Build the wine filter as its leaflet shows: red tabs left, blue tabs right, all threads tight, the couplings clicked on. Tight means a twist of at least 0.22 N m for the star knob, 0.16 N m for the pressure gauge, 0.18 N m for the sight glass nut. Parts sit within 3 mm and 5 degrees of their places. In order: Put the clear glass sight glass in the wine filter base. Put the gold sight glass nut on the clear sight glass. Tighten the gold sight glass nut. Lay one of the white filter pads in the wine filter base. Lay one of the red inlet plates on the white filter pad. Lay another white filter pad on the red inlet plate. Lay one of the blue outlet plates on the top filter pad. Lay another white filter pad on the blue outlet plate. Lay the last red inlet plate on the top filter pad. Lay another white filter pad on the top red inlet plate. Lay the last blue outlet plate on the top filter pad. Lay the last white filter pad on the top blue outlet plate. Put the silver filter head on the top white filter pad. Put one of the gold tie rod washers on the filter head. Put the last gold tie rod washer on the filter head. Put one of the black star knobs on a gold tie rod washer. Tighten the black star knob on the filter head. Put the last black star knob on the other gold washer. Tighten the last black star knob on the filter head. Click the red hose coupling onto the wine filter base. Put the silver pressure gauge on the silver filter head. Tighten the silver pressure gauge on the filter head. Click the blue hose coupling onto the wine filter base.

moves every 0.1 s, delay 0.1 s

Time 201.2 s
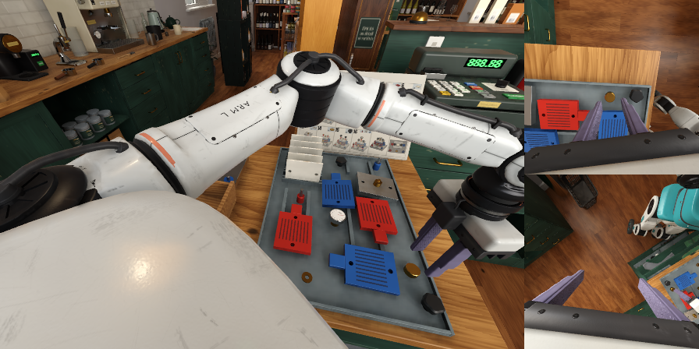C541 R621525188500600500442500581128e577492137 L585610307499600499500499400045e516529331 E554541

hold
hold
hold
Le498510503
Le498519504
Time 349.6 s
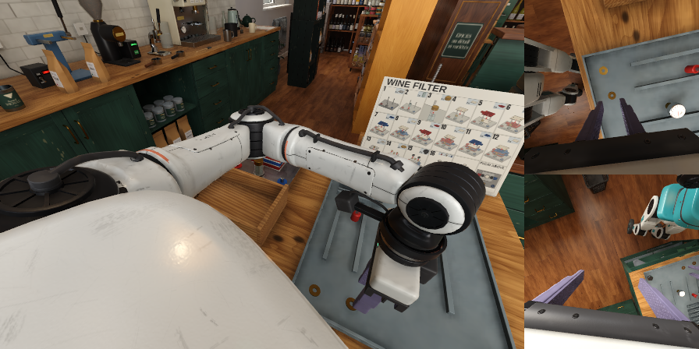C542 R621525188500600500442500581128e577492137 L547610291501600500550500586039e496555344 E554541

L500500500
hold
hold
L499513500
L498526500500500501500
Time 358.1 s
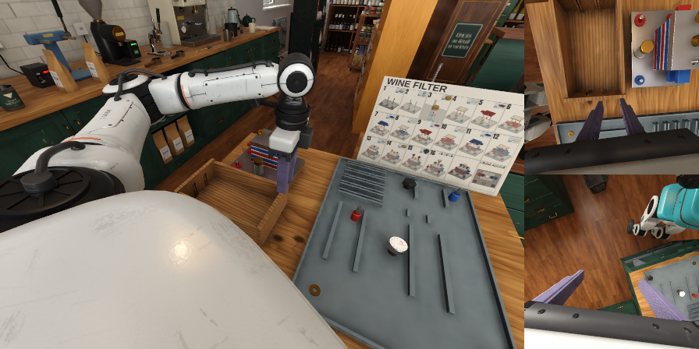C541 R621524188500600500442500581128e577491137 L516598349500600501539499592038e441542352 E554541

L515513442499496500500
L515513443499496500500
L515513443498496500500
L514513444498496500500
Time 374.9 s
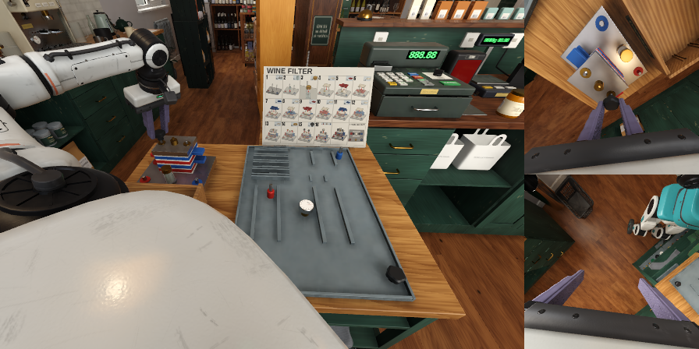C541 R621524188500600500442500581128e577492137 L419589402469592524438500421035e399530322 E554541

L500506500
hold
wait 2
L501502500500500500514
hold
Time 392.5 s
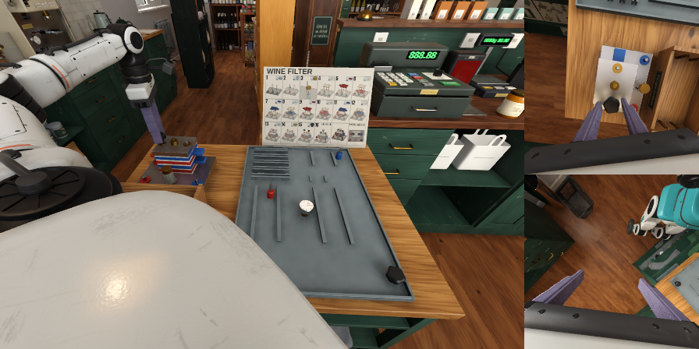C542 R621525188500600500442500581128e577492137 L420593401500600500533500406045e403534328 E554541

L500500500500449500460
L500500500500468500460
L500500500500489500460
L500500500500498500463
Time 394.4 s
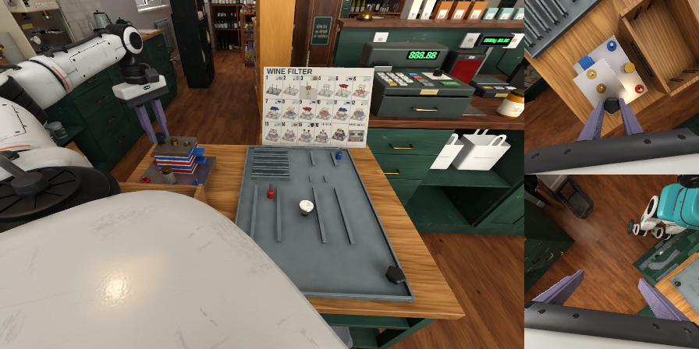C542 R621525188500600500442500581128e577492137 L420593401500600500440500420034e403535328 E554541

L500500500500555500500
L500500500500555500500
L500500500500555500500
L500500500500556500500
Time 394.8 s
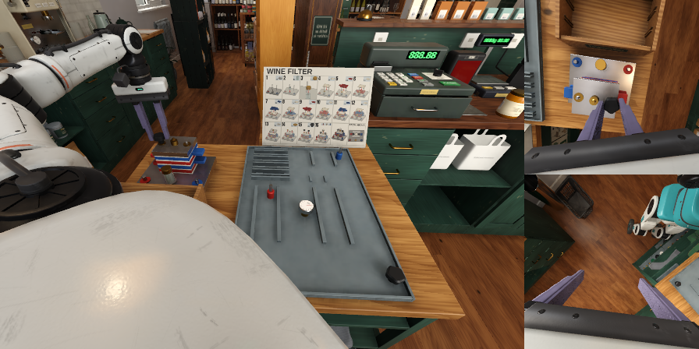C542 R621525188500600500442500581128e577492137 L420593401500600500401500490034e403534328 E554541

L500500500500556500500e500503500
L499500500500555500500
L499500500500555500500
L499500500501555500500
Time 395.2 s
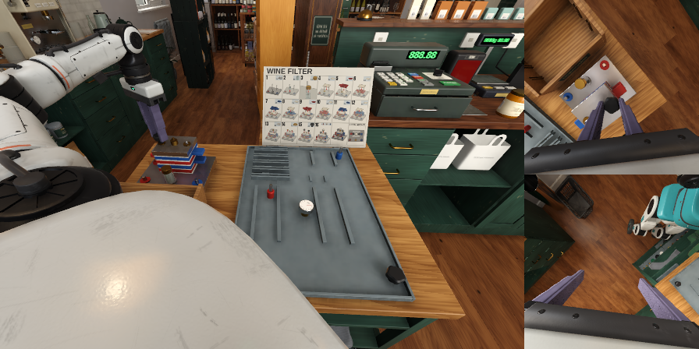C542 R621525188500600500442500581128e577492137 L420593401500600500426500567034e403535328 E554541

L499500500501555500500
L499500500500555500500
L499500500500555500500
L499500500501555500500e498503498
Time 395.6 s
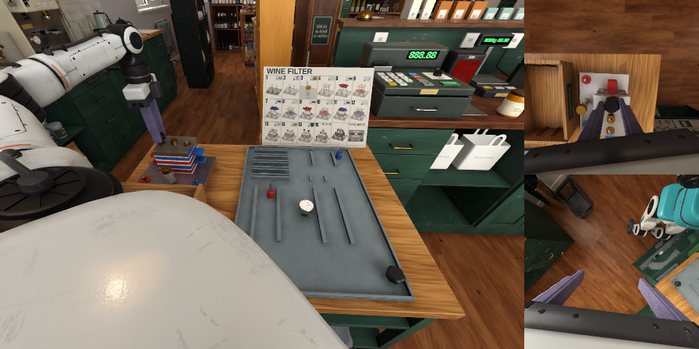C541 R621525188500600500442500581128e577492137 L420593401500600500499500600034e403534328 E554541

L499500500501555500500
L499500500501555500500
L499500501501555500500
L499500501501555500500
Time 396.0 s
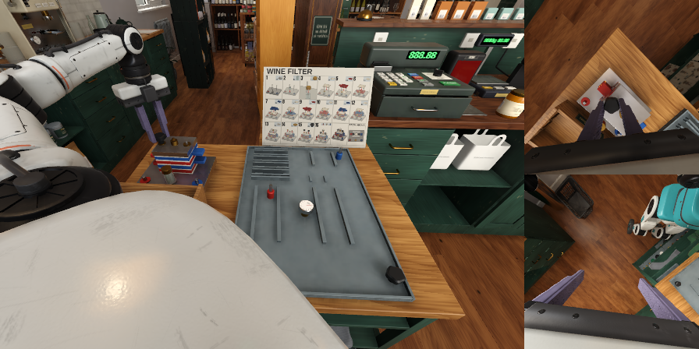C541 R621525188500600500442500581128e577492137 L420593401500600500573500568034e403535328 E554541

L499500501501555500500
L499500501501551500510
L499500501501532500500
L500500501501512500500
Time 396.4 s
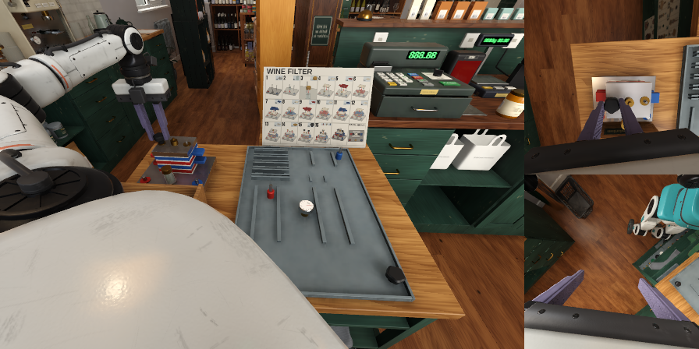C541 R621525188500600500442500581128e577492137 L420593401500600500600500499038e403534328 E554541

hold
L500500500500500500500
hold
hold
hold
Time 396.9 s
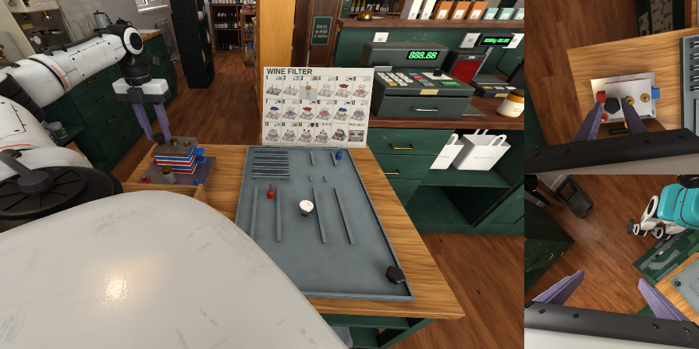C542 R621525188500600500442500581128e577492137 L419593401500600500600500494044e403534328 E554541

hold
L501500500500477500500e500503500
L500500500500454500500
L500499500500445500500
L500500500500445500500
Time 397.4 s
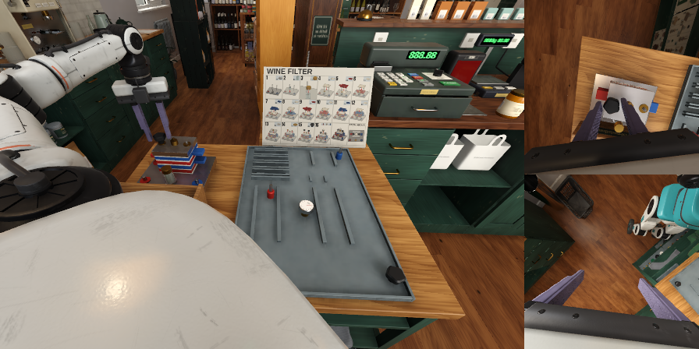C542 R621525188500600500442500581128e577492137 L420593401500600500593500537044e403535328 E554541

L501500500500445500500
L500500500500445499500
L500500500500445499500e500503501
L499500500500445500500
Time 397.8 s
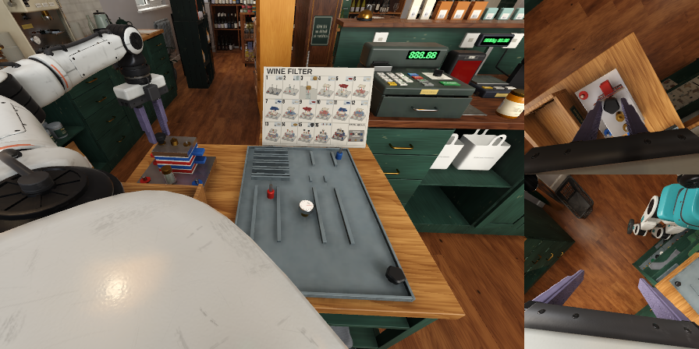C542 R621525188500600500442500581128e577492137 L420593401500600500535500594044e403534328 E554541

L500500500500445500500
L500500500500445500500
L500500500500445500500
L500500500500445500500
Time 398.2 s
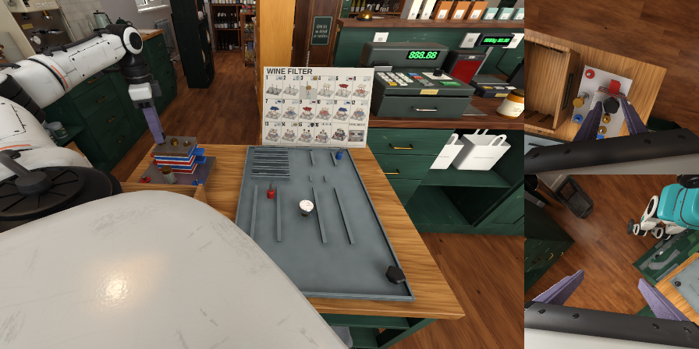C541 R621525188500600500442500581128e577492137 L420593401500600500455500589044e403534328 E554541

L500500500500445500500e500502500
L500500499500445500500
L501500500500445499500
L500500500500445499500
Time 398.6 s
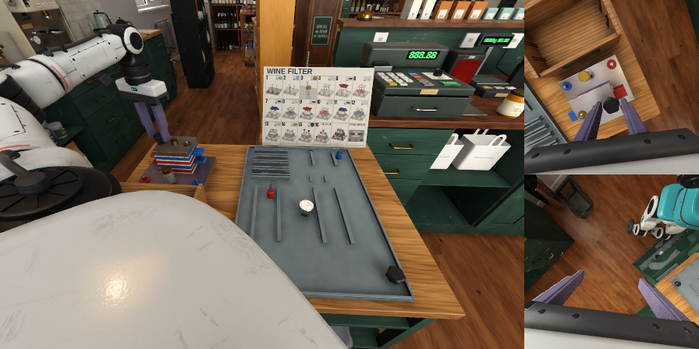C542 R621525188500600500442500581128e577492137 L420593401500600500404499527044e403534328 E554541

L500500500500445500500
L500500500500445500500
L500500500500445500500e500503500
L500500500500444499500
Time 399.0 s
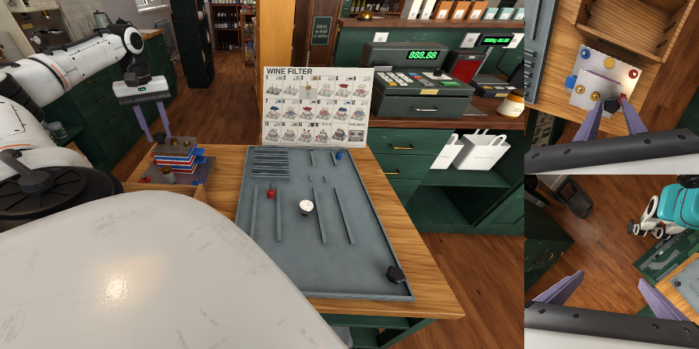C541 R621525188500600500442500581128e577492137 L420593401500600501415500447044e403534328 E554541

L500500500500445499500
L500500500500445500500
L500500500500445500500
L501500500500445500500
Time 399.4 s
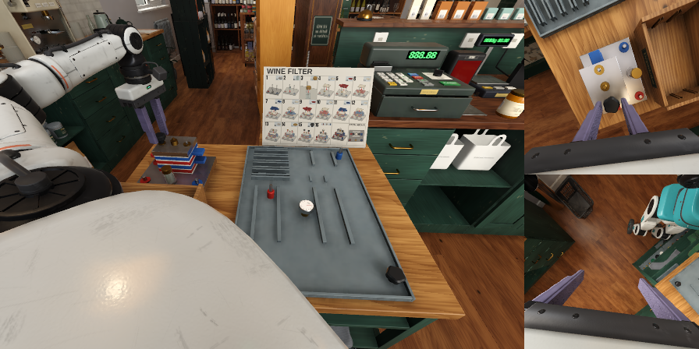C541 R621525188500600500442500581128e577492137 L420593401500600500482500402044e403534328 E554541

L500500500500445500500e500503500
L500500500500445500500
L500500500501445500500
L500500500501449500460
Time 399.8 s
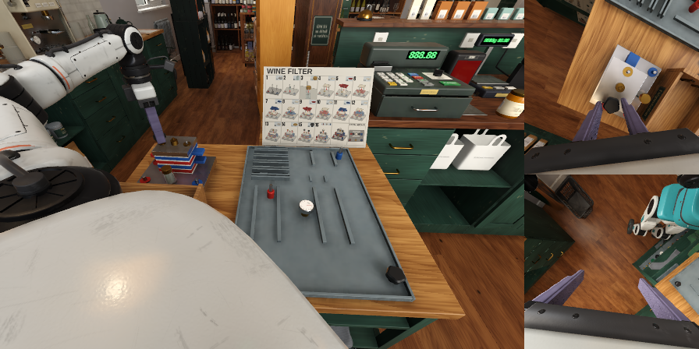C542 R621525188500600500442500581128e577492137 L420593401500600500560500420044e403535328 E554541

L500500500500468499460
L500500500500488499460
L500500500500498500465
hold
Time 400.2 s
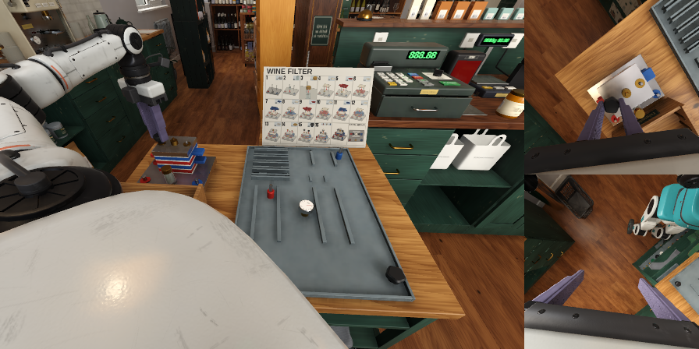C541 R621525188500600500442500581128e577492137 L420593401500600500586500450035e403534328 E554541

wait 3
L500500500500523500500
L500500500500546500500
L500500500500555500500
L500500500500555500500e500502500
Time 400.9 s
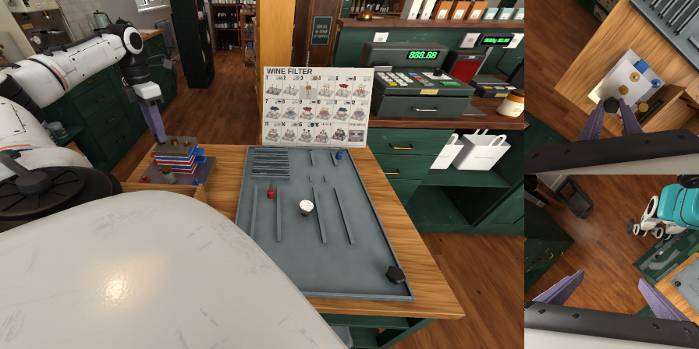C541 R621525188500600500442500581128e577492137 L420593401500600500565500424035e403534328 E554541

L500500500500555500500
L500500500500555500500
L500500500500555500500
L500500500500555501500
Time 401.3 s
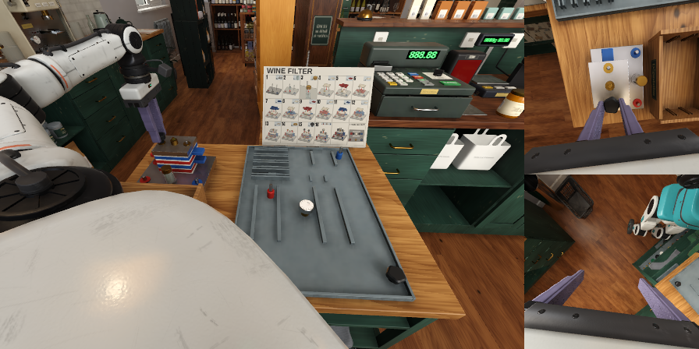C542 R621524188500600500442500581128e577492137 L420593401500600500488500401035e403534328 E554541

L500500500500556501500
L500500500500556500500e500504501
L500500500500555500500
L500500500500555500500
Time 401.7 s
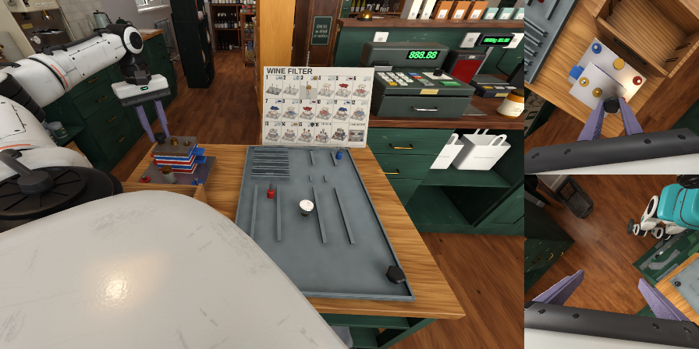C542 R621525188500600500442500581128e577492137 L420593401500600500418500442035e403535328 E554541

L500500500500555500500
L500500500500555500500
L500500500500555500500
L500500500500555500500
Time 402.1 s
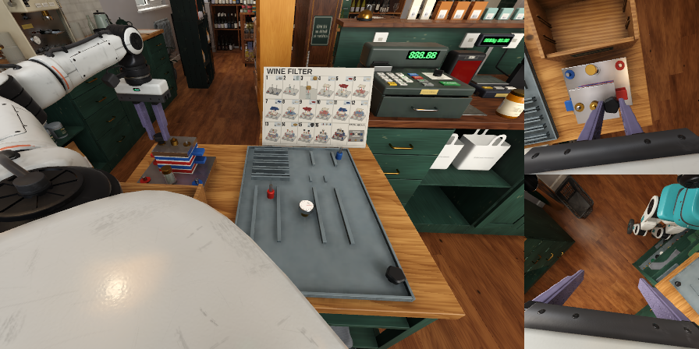C542 R621525188500600500442500581128e577492137 L420593401500600500402500521035e403535328 E554541

L499500500500555500500
L499500500500555500500
L499500500500555500500e500502500
L499500500500556500500
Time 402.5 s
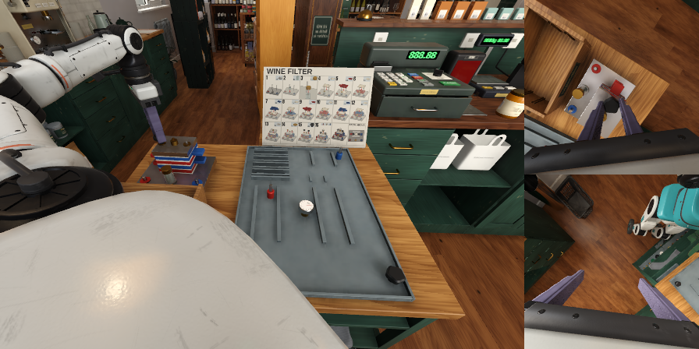C541 R621525188500600500442500581128e577492137 L420593401500600500449500586035e403534328 E554541

L499500500500556500500
L499500500501555500500
L499500500501555500500
L499500500500555500500
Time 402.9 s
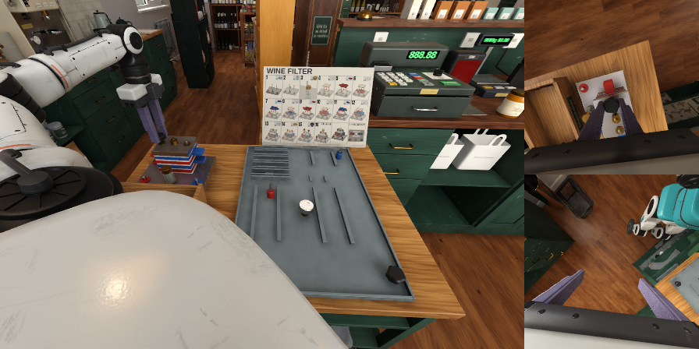C542 R621524188500600500442500581128e577492137 L420593401500600500530500595035e403534328 E554541

L499500500501555500500e499502500
L499500500501555500500
L499500500500555500500
L500500500500551500510
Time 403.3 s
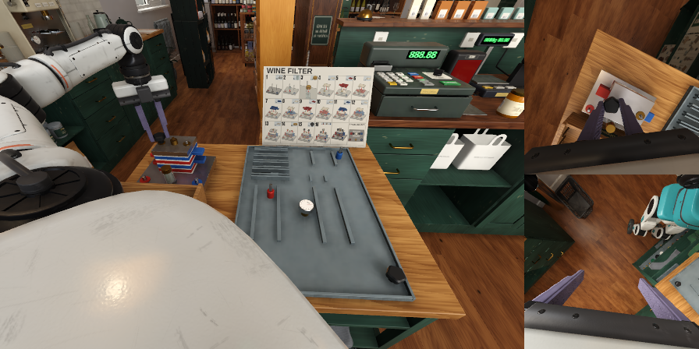C542 R621524188500600500442500581128e577492137 L420593401500600500591500542035e403534328 E554541

L500500500501532500500
L500500500500512500500
hold
L500500501500500500500
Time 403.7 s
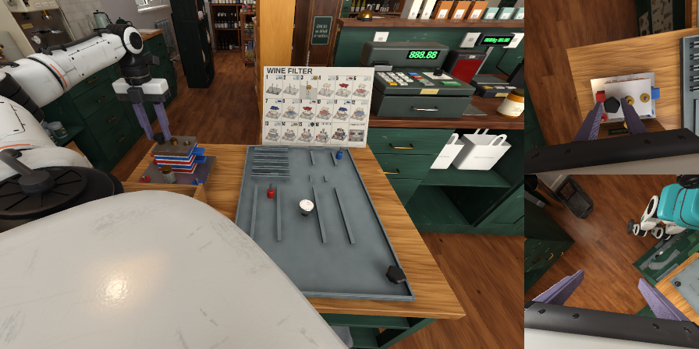C541 R621524188500600500442500581128e577492137 L420593401500600500600500494045e403534328 E554541

hold
L500500500
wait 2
L500500500500476500500
L500500500500451500500
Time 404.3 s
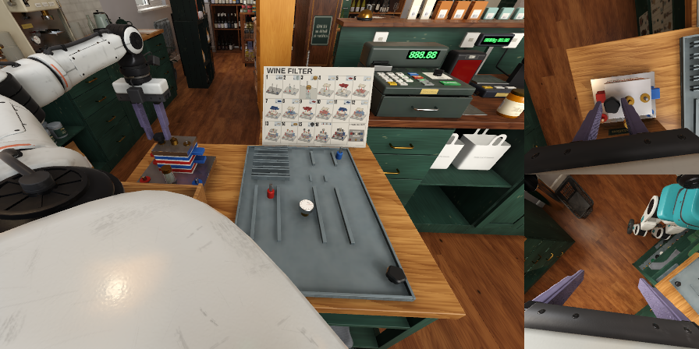C541 R621524188500600500442500581128e577492137 L420593401500600500600500498045e403534328 E554541

L500500500500442500500e500504501
L500500500500442500500
L501500500501442500500
L500500500500442500500
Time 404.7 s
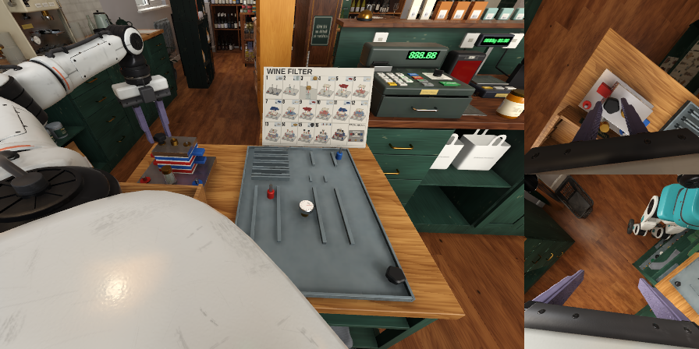C542 R621525188500600500442500581128e577492137 L420593401500600500567500575045e403535328 E554541

L500500500500442500500
L500500500500442500500
L500500500500443500500
L500500500500442499500
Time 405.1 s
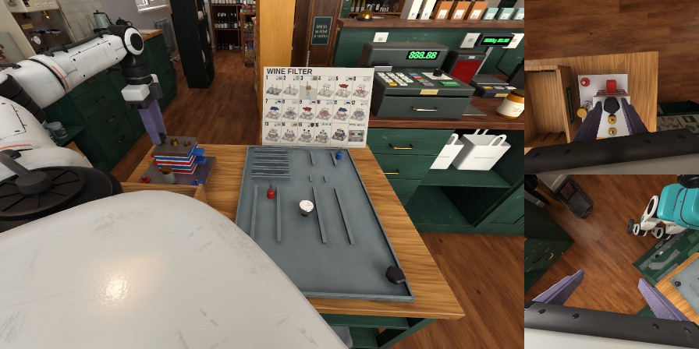C542 R621525188500600500442500581128e577492137 L420593401500600500486500599045e403534328 E554541

L500500500500442499500e500504501
L500500500500442500500
L501500500500442500500
L500500500500442500500
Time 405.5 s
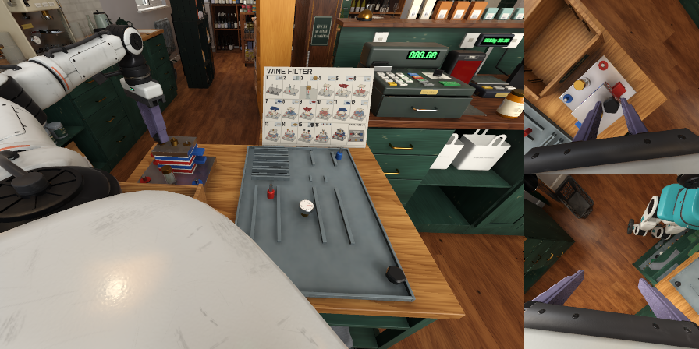C542 R621525188500600500442500581128e577492137 L420593401500600500415500553045e403535328 E554541

L500500500500442500500
L500500500500442500500
L500500500500442499500
L500500500500446499460
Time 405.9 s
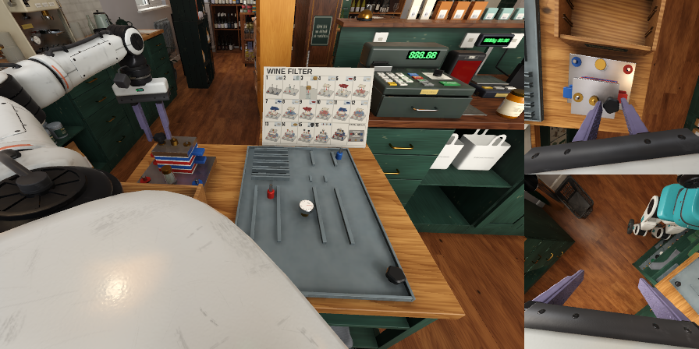C542 R621525188500600500442500581128e577492137 L420593401499600500405500469045e403534328 E554541

L500500500500467500460
L500500500500489500460
hold
L500500500500500500465
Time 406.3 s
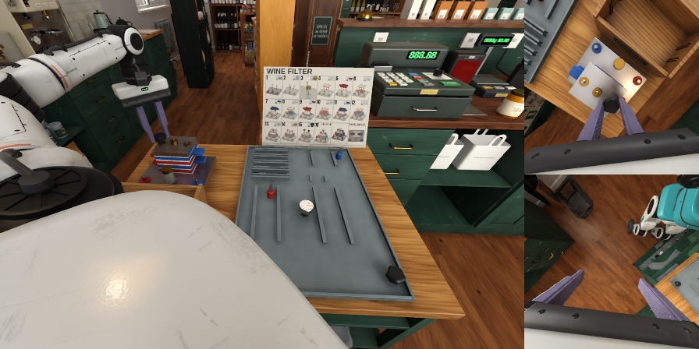C542 R621525188500600500442500581128e577492137 L420593401500600500425500434035e403534328 E554541

hold
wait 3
L500500500500523500500e500505501
L500500500500547500500
L500500500500556500500
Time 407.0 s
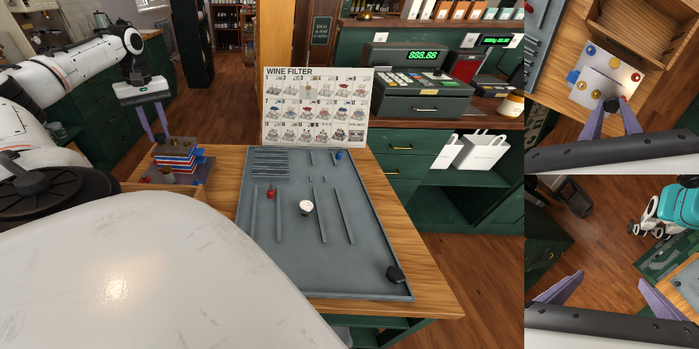C542 R621525188500600500442500581128e577492137 L420593401500600500412500453035e403535328 E554541

L500500500500556500500
L500500500500556500500
L500500500500557500500
L499500500500557500500
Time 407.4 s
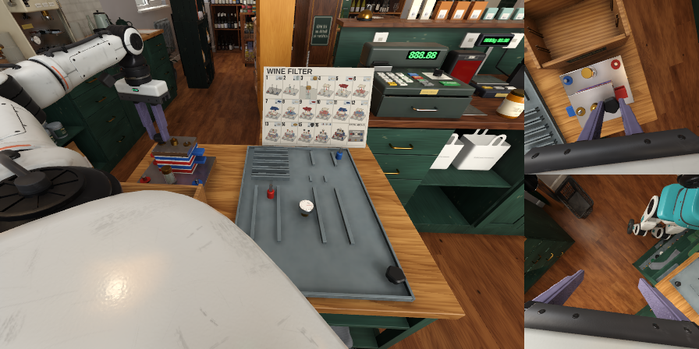C541 R621525188500600500442500581128e577492137 L420593401500600500406500535035e403535328 E554541

L499500500500556500500
L499500500500556501500e500502500
L499500500500556501500
L499500500500550501500
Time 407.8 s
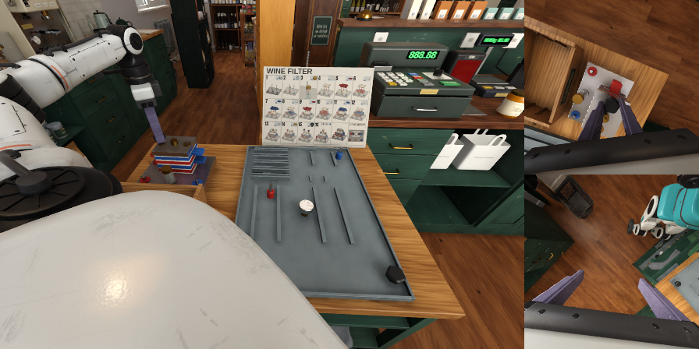C541 R621525188500600500442500581128e577492137 L420593401500600500464500593035e403534328 E554541

L499500500500544501500
L499500500500542500500
L499500500500542500500
L499500500500542501500
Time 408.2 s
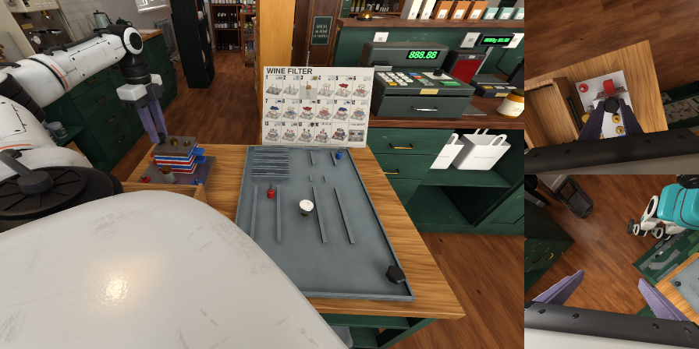C541 R621524188500600500442500581128e577492137 L420593401500600500527500596035e403534328 E554541

L500500500501542501500
L501500499500542500500e500502501
L501500499499540500500
L500500499499525500500
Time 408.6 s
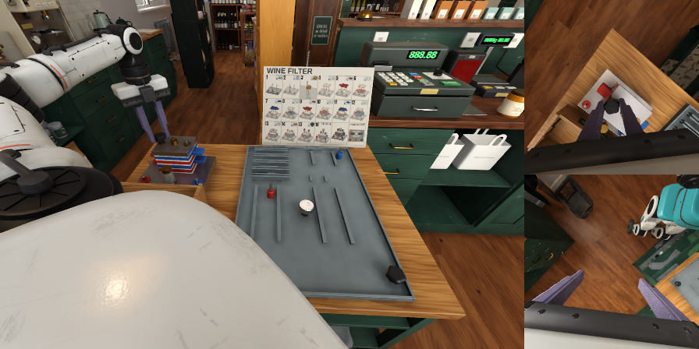C542 R621524188500600500442500581128e577492137 L420593401500600500577500564036e403534328 E554541

L500500499500510500500
hold
hold
L500500499500502500511
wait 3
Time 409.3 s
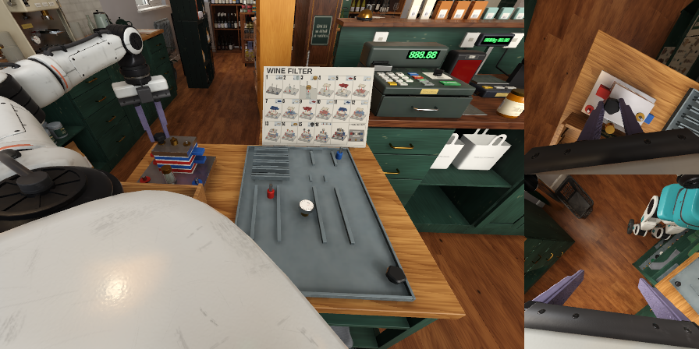C542 R621524188500600500442500581128e577492137 L419593401500600501585500553035e403534328 E554541

hold
hold
L502490499
L505473497500499500500
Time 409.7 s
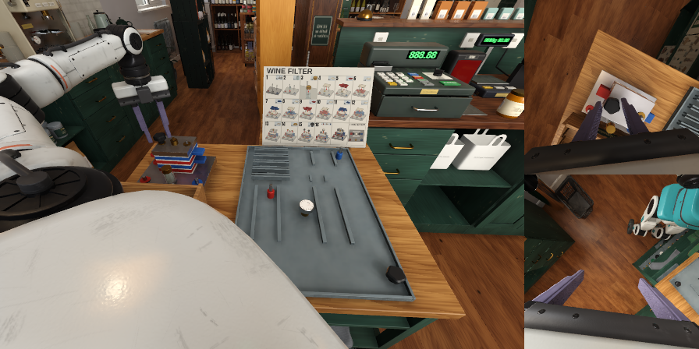C541 R621524188500600500442500581128e577492137 L419593401500600500585500552046e403534328 E554541

L517470490500495500500
L535483479500489500500
L547496471500485500504
L551504468499484500500e497503497
